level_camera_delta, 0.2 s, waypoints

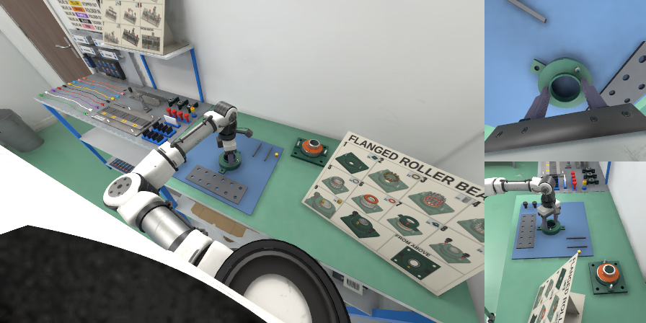R -56 540 484, 1 100 1, 23 0 -97, 60. Base. Head 26 50. Camera 1438, 0 77 64, 100 0 0

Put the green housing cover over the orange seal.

R500492500500500500491 B500500500 E499500
